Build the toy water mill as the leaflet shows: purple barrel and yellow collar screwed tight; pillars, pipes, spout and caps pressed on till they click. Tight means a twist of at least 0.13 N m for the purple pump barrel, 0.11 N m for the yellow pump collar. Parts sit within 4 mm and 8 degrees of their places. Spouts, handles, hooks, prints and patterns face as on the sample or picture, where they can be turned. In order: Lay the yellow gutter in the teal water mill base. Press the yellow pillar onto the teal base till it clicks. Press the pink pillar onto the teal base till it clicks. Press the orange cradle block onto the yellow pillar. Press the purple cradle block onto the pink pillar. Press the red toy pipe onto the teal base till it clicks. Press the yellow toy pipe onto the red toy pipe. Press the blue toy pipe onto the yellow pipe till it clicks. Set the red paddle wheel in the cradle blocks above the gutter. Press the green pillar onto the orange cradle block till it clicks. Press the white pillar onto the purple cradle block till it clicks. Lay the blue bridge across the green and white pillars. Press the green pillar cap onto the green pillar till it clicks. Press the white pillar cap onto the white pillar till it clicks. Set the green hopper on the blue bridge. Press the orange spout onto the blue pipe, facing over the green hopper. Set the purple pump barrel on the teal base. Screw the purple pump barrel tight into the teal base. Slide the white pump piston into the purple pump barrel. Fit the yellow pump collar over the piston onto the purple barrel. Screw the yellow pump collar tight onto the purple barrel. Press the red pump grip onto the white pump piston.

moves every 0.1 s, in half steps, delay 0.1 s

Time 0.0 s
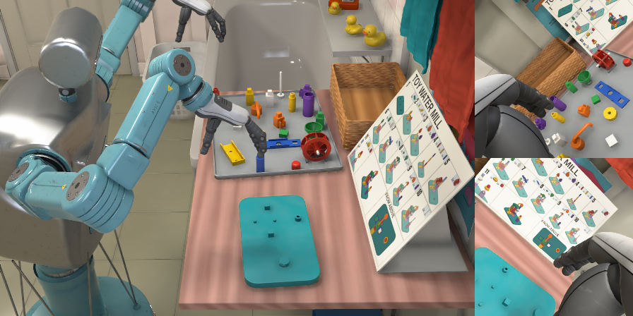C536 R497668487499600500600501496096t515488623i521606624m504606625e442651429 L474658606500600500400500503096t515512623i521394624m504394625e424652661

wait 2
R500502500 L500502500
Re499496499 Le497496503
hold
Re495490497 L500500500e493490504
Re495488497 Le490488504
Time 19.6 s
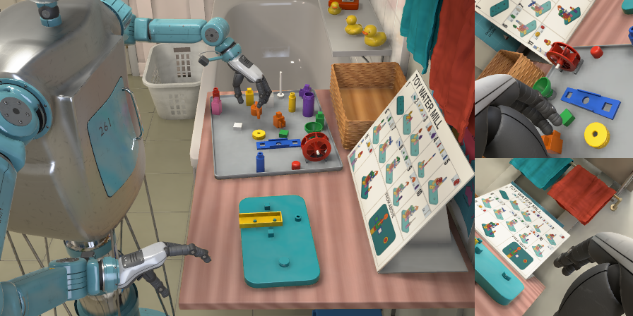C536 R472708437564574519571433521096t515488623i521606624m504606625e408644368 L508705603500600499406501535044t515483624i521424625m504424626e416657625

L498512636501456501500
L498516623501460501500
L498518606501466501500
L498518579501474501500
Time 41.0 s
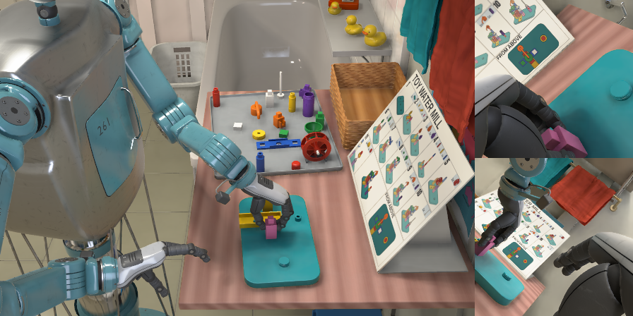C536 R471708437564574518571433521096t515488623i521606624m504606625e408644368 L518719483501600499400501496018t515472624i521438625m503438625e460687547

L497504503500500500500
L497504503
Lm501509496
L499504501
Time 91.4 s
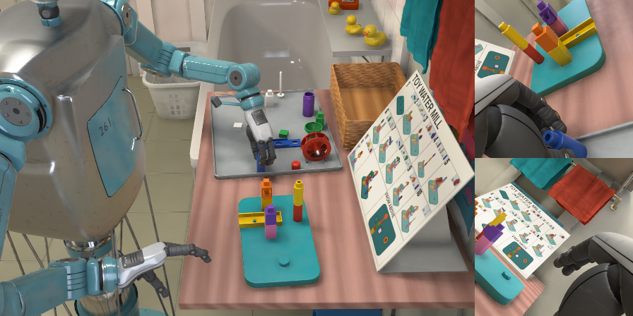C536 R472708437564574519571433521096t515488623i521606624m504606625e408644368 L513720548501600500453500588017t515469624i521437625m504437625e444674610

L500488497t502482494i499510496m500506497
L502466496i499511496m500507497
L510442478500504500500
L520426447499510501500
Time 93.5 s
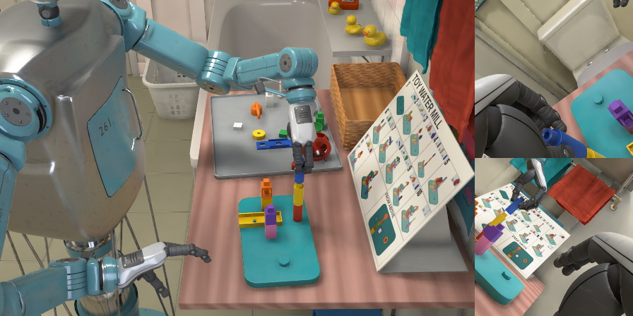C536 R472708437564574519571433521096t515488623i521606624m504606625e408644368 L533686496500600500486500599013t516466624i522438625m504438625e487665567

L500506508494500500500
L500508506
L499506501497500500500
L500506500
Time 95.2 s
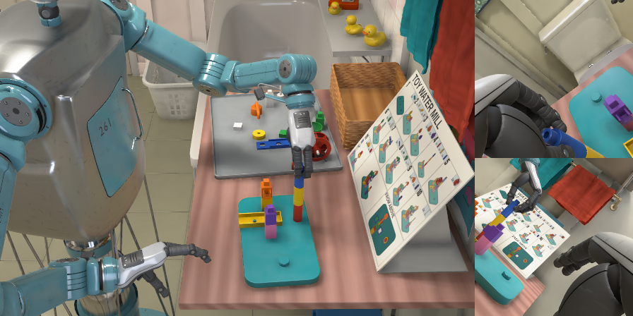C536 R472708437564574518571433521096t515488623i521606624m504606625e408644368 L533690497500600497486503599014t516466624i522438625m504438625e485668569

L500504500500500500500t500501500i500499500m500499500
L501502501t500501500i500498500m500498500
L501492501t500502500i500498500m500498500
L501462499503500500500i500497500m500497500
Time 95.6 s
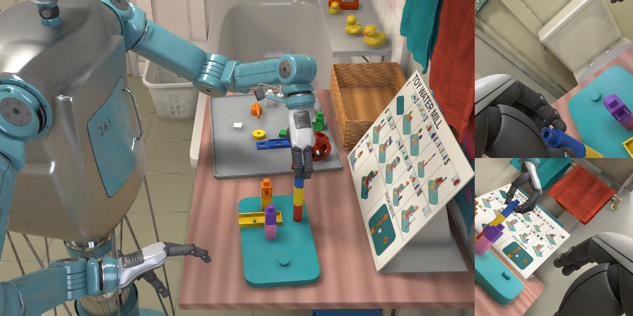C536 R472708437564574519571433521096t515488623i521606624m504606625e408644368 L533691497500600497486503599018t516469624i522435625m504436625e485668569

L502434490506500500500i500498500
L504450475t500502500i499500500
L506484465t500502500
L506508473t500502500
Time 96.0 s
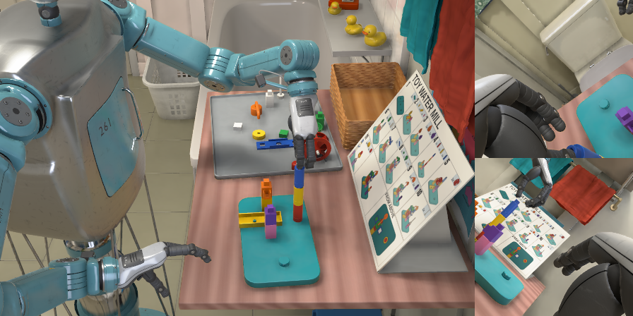C536 R472708437564574518571433521096t515488623i521606624m504606625e408644368 L534681493500600500486500599023t515471624i521434625m504434625e489662564

L503516489
L500526500501500501500i500499500
L500534503503500503500
L500536503504500504500t501503501
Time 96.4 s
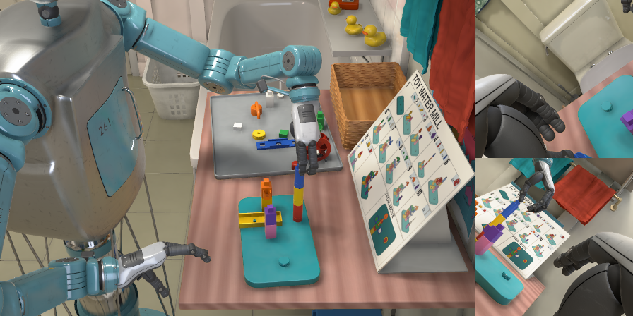C536 R472708437564574518571433521096t515488623i521606624m504606625e408643368 L535683491500600500486500599022t514471623i521434625m504434625e489662563

Lt501503502
L501520501500500503500t501504502
L500506503497500500500t502504502
L500498503t502504502
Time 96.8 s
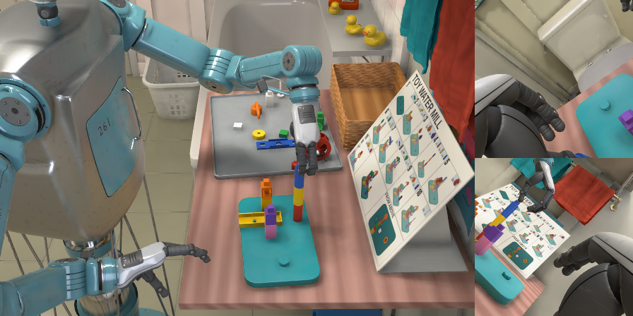C536 R472708437564574519571433521096t515488623i521606624m504606625e408644368 L534683491500600502486498599024t514472624i521433625m504434625e489662562

L501492501
L500492500
L500494500
Lt499498499
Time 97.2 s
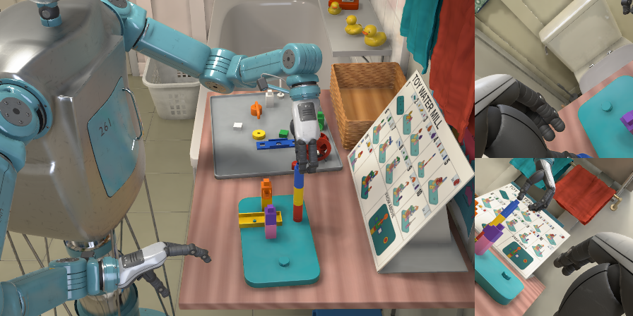C536 R472708437564574519571433521096t515488623i521606624m504606625e408644368 L535682491500600501486499599027t516475625i521433625m504434625e490662562

hold
hold
L501480507t500505499i500495500m500494500
L503464519t500507500i500493501m500493501
L514470555499502499500i500494500
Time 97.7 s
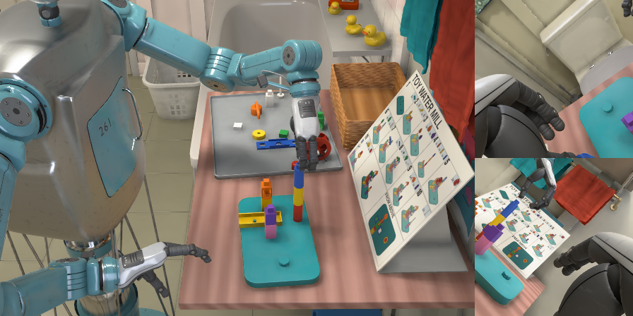C536 R472708437564574519571433521096t515488623i521606624m504606625e408643368 L535678493500600500486500599033t515477624i521429625m504429625e490660563

L522494590i500497500m500497500
L527518611500504500500
L528532615
L528540612501504501500
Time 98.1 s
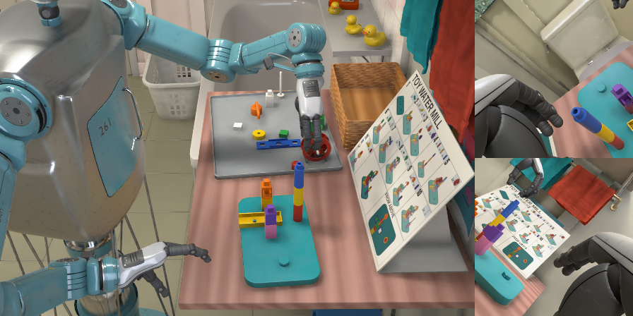C536 R472708437564574519571433521096t515488623i521606624m504606625e408644368 L539679511501600500488500599039t515480624i521426625m504426625e489660573

L527544611
L527550611500502500500
L527552608500502500500
L525552606
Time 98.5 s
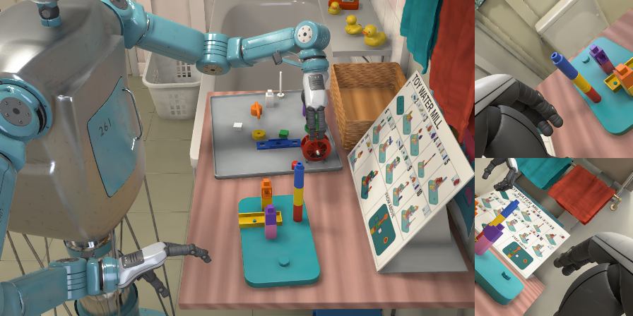C536 R472708437564574519571433521096t515488623i521606624m504606625e408643368 L545688535500600499490501599039t515480624i521426625m504426625e485661585

L526552603500502500500
L523548592501504499500
L519542575
L514532557
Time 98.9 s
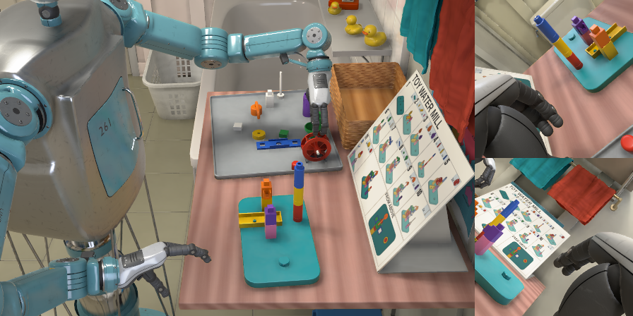C536 R472708437564574518571433521096t515488623i521606624m504606625e408644368 L550699555500600499492501600039t515480624i521426625m504426625e483659591

L509522540
L505510520
hold
hold
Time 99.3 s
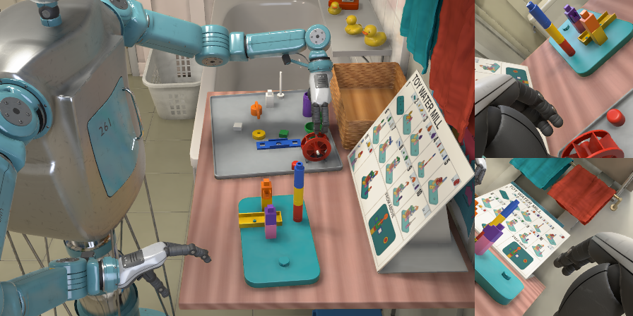C536 R472708437564574518571433521096t515488623i521606624m504606625e408644368 L551703562500600500492500600039t515480624i521426625m504426625e483658592

L500500500
hold
L500512500
L500530500
L500542500500502503500
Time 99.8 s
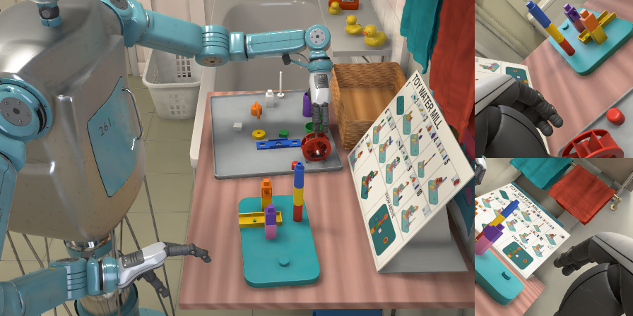C536 R472708437564574519571433521096t515488623i521606624m504606625e408644368 L552703562501600500492500600039t515480624i521426625m504426625e483658592

L501540499
L501528499500500500500
L499514499
hold
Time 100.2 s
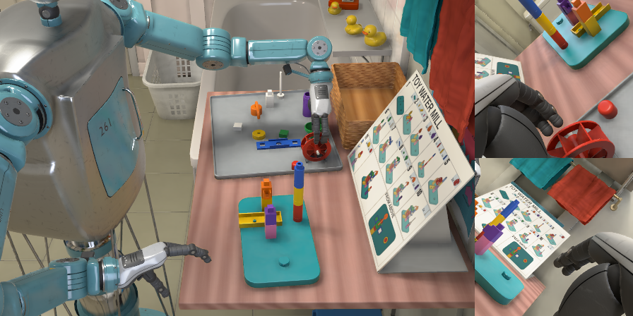C536 R472708437564574519571433521096t515488623i521606624m504606625e408644368 L552711562499600500493500600039t515480624i521426625m504426625e484659589

hold
Lt500496500i500503500m500502500
Lt500494500i500505500m500505500
Lt500494500
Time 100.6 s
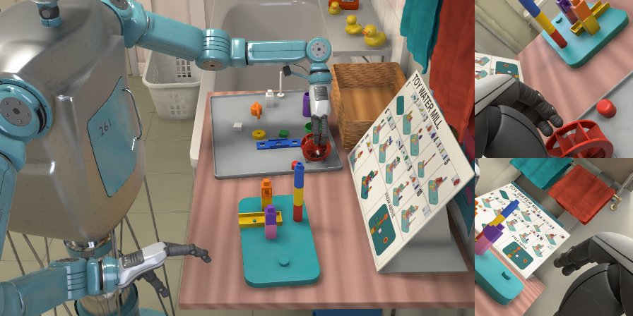C536 R472708437564574519571433521096t515488623i521606624m504606625e408644368 L551712562500600500493500600036t515478625i521428625m504427625e484659589

Lt500495500i500505500m500505500
Lt500495500i500505500m500505500
Lt500501500i500501500m500502500
Lt500493498i500503499
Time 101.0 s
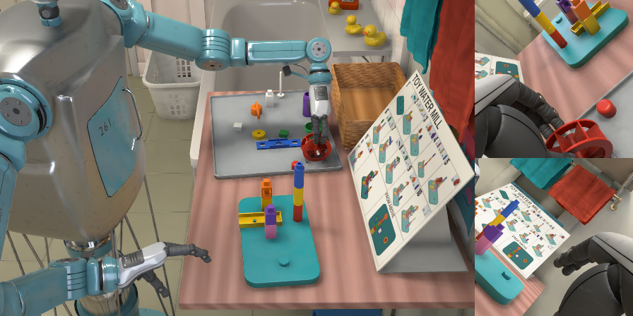C536 R472708437564574519571433521096t515488623i521606624m504606625e408644368 L551712562500600500493500600027t515475625i521432626m504432625e484659589

Lt501485496i500507498m500502499
L500496500t502480494i499511497m500505498
L500476500
L496450496i499512497m501507498
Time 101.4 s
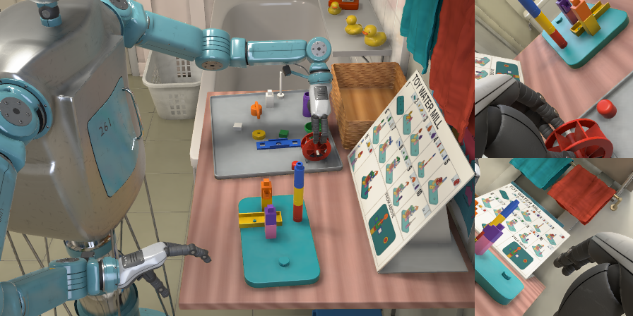C536 R472708437564574519571433521096t515488623i521606624m504606625e408644368 L551711562500600500493500600025t515472624i521432625m504432625e484659589

L480422480
L458406462
L439414441
L428430425
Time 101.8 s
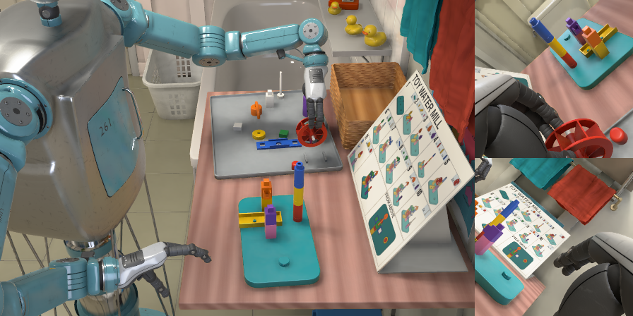C536 R472708437564574519571433521096t515488623i521606624m504606625e408644368 L546694557500600500493500600025t516472624i521432625m504432625e481659594

L424444409
L426456400499502501500
L432466391
L438474386
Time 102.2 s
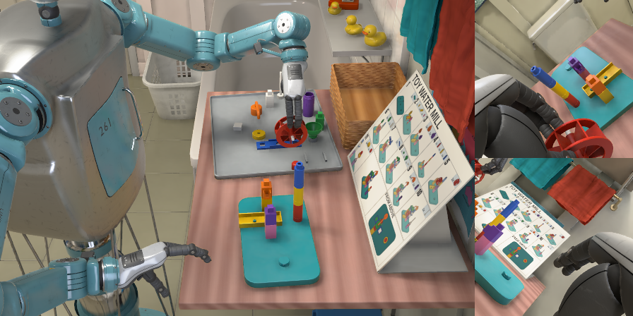C536 R472708437564574518571433521096t515488623i521606624m504606625e408644368 L530683537500600500493500600025t516472624i521432625m504432625e477663595

L447482381
L453492378
L463508378
L472526382
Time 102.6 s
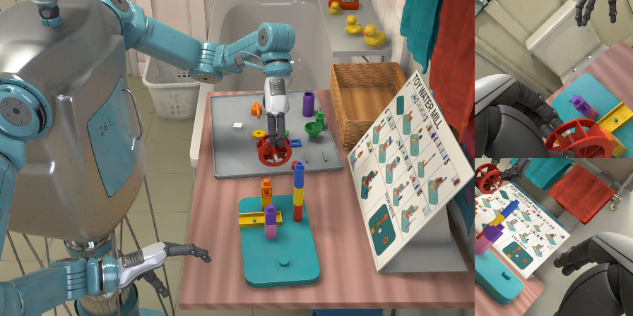C536 R472708437564574518571433521096t515488623i521606624m504606625e408644368 L519680512500600500493500600025t516472624i521432625m504432625e480667585

L484550410
L490568444
L497568476
L499552493499502499500
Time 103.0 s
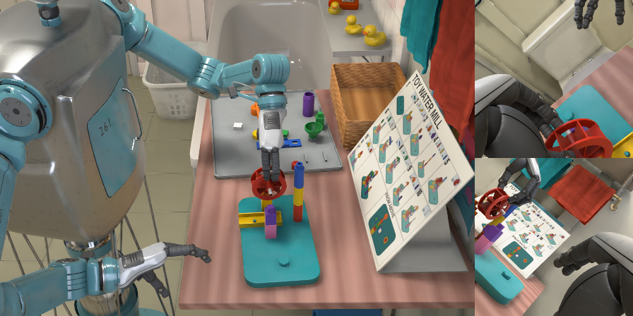C536 R472708437564574519571433521096t515488623i521606624m504606625e408644368 L516691495499600500493500600025t516472624i521432625m504432625e481671573

L500528500
hold
hold
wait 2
L500506503496502501500
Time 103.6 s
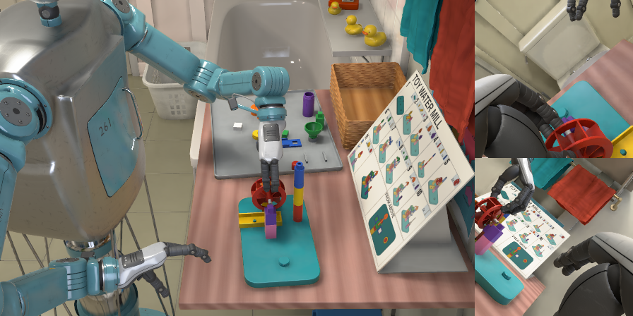C536 R472708437564574518571433521096t515488623i521606624m504606625e408644368 L516696495500600500494500600025t516472624i521432625m504432625e478674573

L500514506492502500500
L500522506493502498500
L500524503497502500500
L500522500
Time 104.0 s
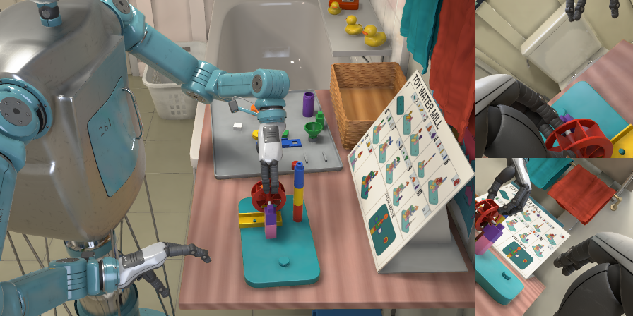C536 R472708437564574518571433521096t515488623i521606624m504606625e408644368 L516699496500600496495504600025t516472624i521432625m504432625e476675574

L499520499t500483495m500507497
hold
L500504500
hold
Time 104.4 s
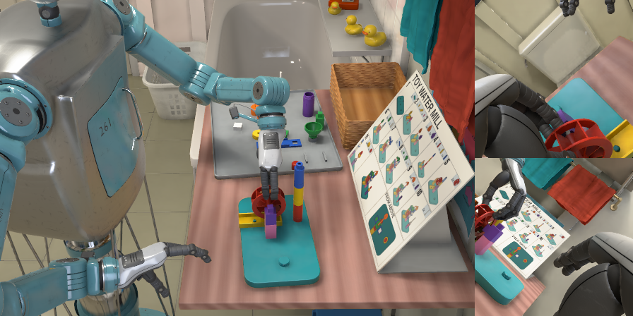C536 R472708437564574519571433521096t515488623i521606624m504606625e408644368 L516703496500600496496504600025t515472624i521433625m504432625e475677574

hold
hold
Lt501491498i500506499m500503499
L500498500t500500499i500501500m500501500
Lt500501500i500499500m500499500
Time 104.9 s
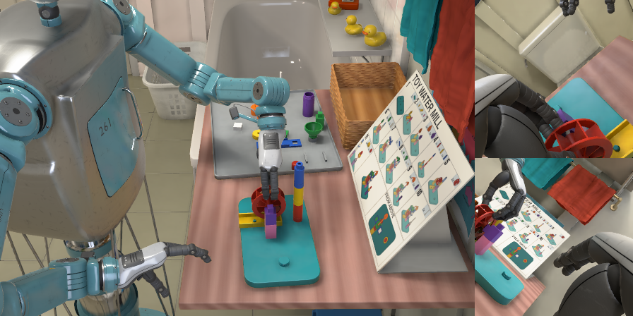C536 R472708437564574519571433521096t515488623i521606624m504606625e408644368 L516703496500600496496504600025t515472624i521432625m504432625e475677574

Lt500501500i500498500m500498500
L500496500t500501500i500498500m500497500
L501492501t500502500i500497500m500497500
L501476507500496500500
